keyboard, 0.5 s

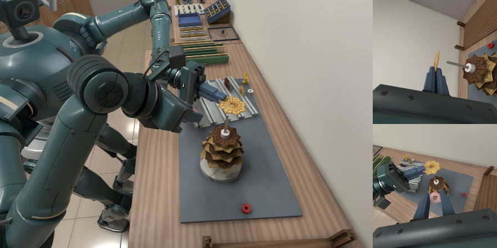R 0 300 311, 57 69 44, 61 -1 -79, 24. L 78 356 420, 79 9 -60, -11 99 0, 4. Base. Camera 635, -3 73 68, 100 4 0

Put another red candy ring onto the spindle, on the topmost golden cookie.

R> x5 L> a8 f15 s14 e1 l5 z3
